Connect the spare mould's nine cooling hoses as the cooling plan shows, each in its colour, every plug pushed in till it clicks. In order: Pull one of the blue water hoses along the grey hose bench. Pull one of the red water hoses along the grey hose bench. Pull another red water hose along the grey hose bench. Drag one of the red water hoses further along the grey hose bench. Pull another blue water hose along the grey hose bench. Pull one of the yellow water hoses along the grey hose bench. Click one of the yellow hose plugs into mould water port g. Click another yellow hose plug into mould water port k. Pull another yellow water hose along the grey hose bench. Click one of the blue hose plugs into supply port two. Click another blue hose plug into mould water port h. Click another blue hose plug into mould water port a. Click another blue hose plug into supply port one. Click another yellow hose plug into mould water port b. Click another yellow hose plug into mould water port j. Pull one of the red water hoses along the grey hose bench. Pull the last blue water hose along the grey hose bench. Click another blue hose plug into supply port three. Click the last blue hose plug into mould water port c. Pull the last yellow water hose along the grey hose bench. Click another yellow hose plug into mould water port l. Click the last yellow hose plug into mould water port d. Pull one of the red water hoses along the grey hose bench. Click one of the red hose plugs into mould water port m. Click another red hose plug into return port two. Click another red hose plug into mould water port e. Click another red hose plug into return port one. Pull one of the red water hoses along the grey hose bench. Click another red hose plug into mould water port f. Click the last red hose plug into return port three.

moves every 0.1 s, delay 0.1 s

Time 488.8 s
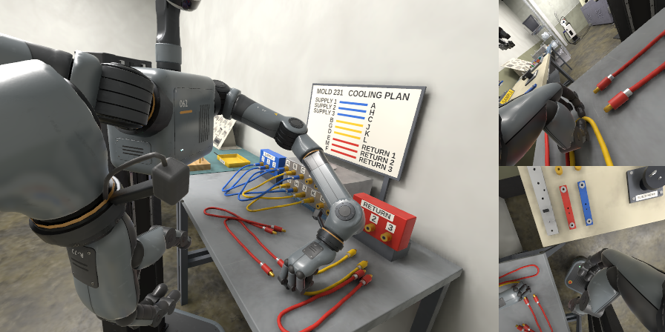C517 R480552316534550580480587454048t517515624i526579625m506579625r487540566e387488323 L536610373494600497588507547000t518464607i524448608m506455564r487458557e537530458

L503475502496500509500t503480489
L505469503495500511500i499518486
L506464504494500512500
L506462505494500512500
L507461505494501513500
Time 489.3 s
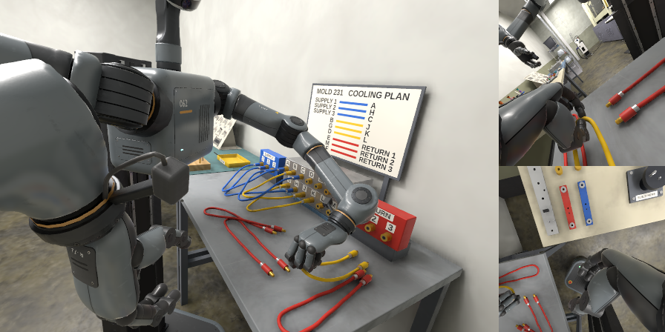C517 R480552316534550580480587454048t517515624i526579625m506579625r487540566e387487323 L538594374476596486585528546000t518464607i524448609m506455564r486458556e538528464

L507461505494501513500
L507462505495500512500
L506461505495500512500
L507461505495500511500
L507462505496500510500
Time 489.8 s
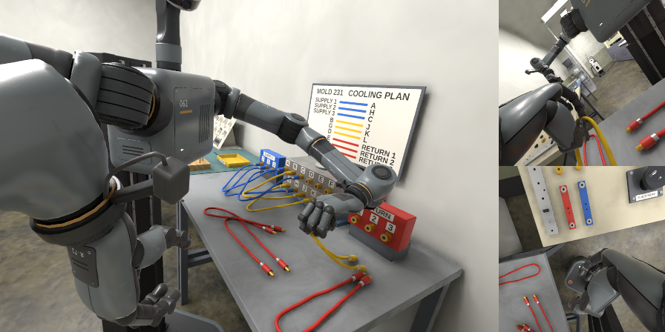C517 R480552316534550580480587454048t517515624i526579625m506579625r487540566e387487323 L541572377455586475576551541000t518464607i524448609m506455564r486458556e539526468

L508462504496501508500
L509462504497501507500
L509462505498500507500
L509462505497500506500e504487501
L509463505497500505500
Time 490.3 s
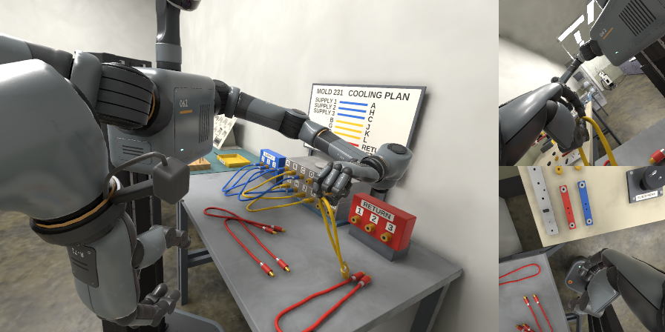C517 R480552316534550580480587454048t517515624i526579625m506579625r487540566e387488323 L545550379443577470568564536000t518464607i524448609m506455564r486458556e541521469

L509465504498500504500
L507469504499500504500
L506474503499500504500
L505480503499500503500
L504485502499500502500
